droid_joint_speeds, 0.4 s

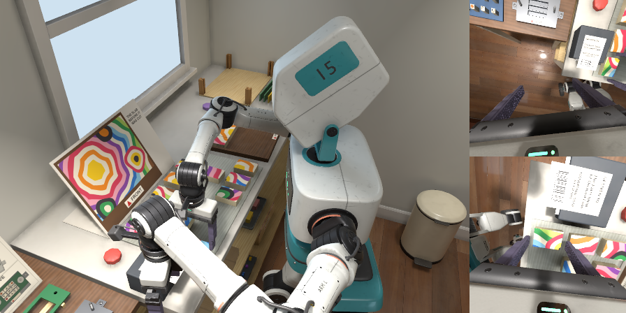R joints 102 1 -94 86 -78 88 10, 407 66 923, 0 -1 -100, 96 -28 0, 94. L joints 132 61 -110 100 -68 104 -142, 419 341 1052, 0 0 -100, 0 -100 0, 128. Torso joints 302. Base. Camera 244 796 1805, 5 -79 -61, -100 -7 1

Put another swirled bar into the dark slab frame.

[-0.03, 0.00, -0.02, -0.01, -0.02, -0.02, -0.02, 0.26, 0.00, 0.00, 0.00, 0.00, 0.00, 0.00, 0.00, 0.00, 0.000, 0.000, 0.000, 0.000]
